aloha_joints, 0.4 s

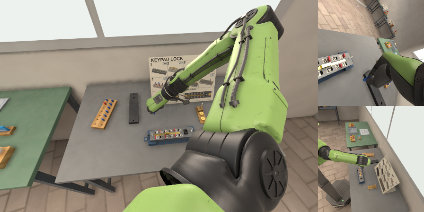R joints -49 110 111 11 39, 412 -332 134, 32 -9 -94, 25 97 -1, 0, tips 15 39 124, 16 54 126, 7 45 65, -10 42 57. Torso joints 804. Base. Head -46 52. Camera 103 -55 703, 43 -45 -78, -72 -70 0
[-0.864, 1.923, 1.941, 0.201, 0.680, 0.00, 0.015, 0.039, 0.124, 0.016, 0.054, 0.126, 0.007, 0.045, 0.065, -0.010, 0.042, 0.057, 0.804, 0.000, 0.000, 0.000, -0.799, 0.900]

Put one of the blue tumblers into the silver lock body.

[-0.837, 1.816, 2.070, -0.033, 0.827, 0.00, 0.016, 0.046, 0.122, 0.017, 0.047, 0.123, 0.007, 0.045, 0.064, -0.010, 0.042, 0.057, 0.804, 0.000, 0.000, 0.001, -0.798, 0.900]
